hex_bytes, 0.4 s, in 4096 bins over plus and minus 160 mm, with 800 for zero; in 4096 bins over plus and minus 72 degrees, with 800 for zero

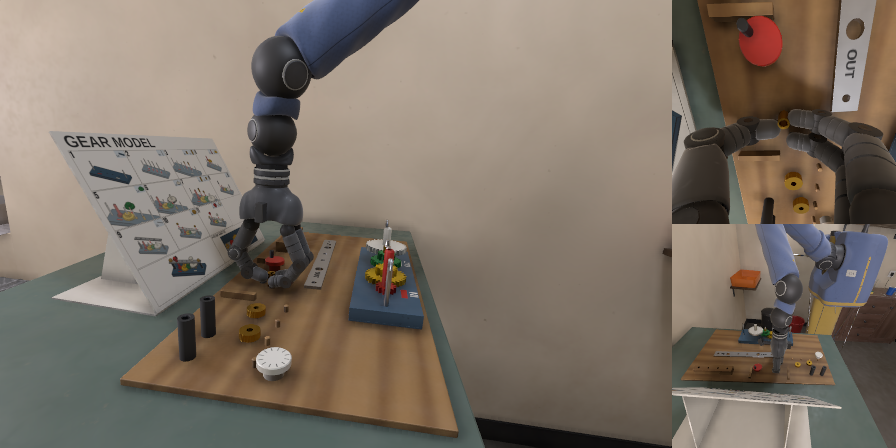R -106 251 559, -1 100 0, 98 1 -22, 7, tips 0 -16 159, 15 14 161, -15 14 160. Base. Camera 272, 1 24 97, 100 -6 0

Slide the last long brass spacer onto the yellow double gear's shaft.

800800800800800800F538007E38038008198038007E0802800800800
